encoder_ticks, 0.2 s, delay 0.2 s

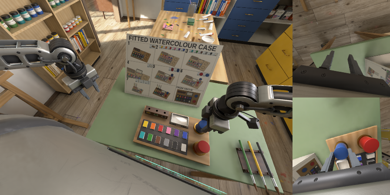R joints 90 42 -116 121 -105 68 -10, 342 -151 73, 0 0 -100, -100 -1 0, 41. L joints 66 89 -85 127 -102 75 -71, 300 360 112, 0 0 -100, 94 -34 0, 44. Torso joints 472. Base. Head 20 56. Camera 107 24 513, 53 19 -83, 34 -94 0
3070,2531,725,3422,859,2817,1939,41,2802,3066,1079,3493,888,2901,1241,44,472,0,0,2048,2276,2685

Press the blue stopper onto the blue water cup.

3058,2527,721,3413,848,2809,1939,32,2802,3064,1079,3492,888,2902,1241,44,472,0,0,2048,2274,2684
